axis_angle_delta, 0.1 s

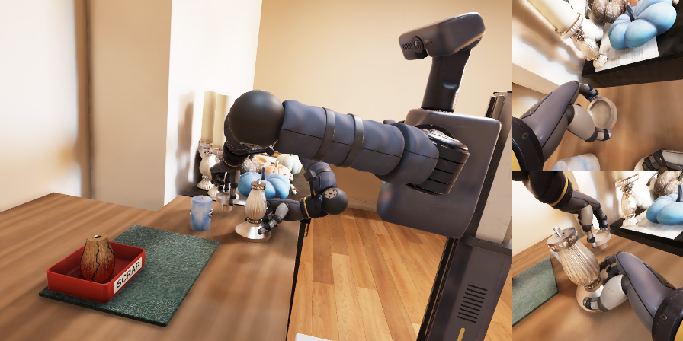R 428 124 28, 53 64 -56, 77 -63 0, 41, tips 18 8 125, 17 85 126, 6 44 67, -10 41 60, -22 40 54. L 559 54 60, 0 0 -100, -71 71 0, 64, tips 15 -5 125, 24 -84 125, 6 -84 125, -10 -41 58, -21 -40 52. Camera 154 874 397, 35 -90 -26, -91 -39 11

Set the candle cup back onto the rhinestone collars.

right position: 0.0 0.0 -0.6; rotation: -0.44 0.90 0.00 0.7; gripper: 2.6; thumb: -0.4 0.6 0.0; index: -0.2 -0.6 0.0; middle: 0.0 0.0 0.0; ring: 0.0 0.0 0.0; little: 0.0 0.0 0.0
left position: -0.5 0.4 3.4; rotation: 0.00 0.00 1.00 8.0; gripper: 4.9; thumb: 0.2 -2.3 -0.2; index: -0.2 1.1 -0.1; middle: 0.0 1.2 -0.2; ring: -0.1 0.0 -0.1; little: 0.0 -0.1 -0.1
